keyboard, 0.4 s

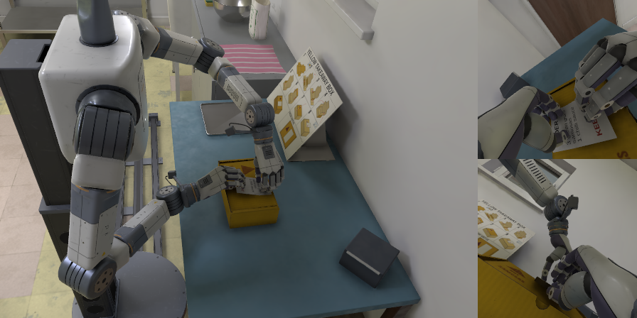R 65 859 854, 82 46 33, 43 -89 17, 16, tips 16 30 124, 20 62 126, 4 60 125, -12 57 121, -27 60 109. L 141 871 859, 0 100 1, -37 -1 93, 26, tips 15 -26 125, 21 -66 125, 4 -67 125, -12 -68 121, -28 -70 109. Base. Camera 1761, 5 67 74, 100 -8 0

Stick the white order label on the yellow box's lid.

R> a22 r2 s5 z5 thumb 0 -1 0 index 0 -1 0 ring -1 2 0 little 0 2 0 L> z6 index 0 -1 0
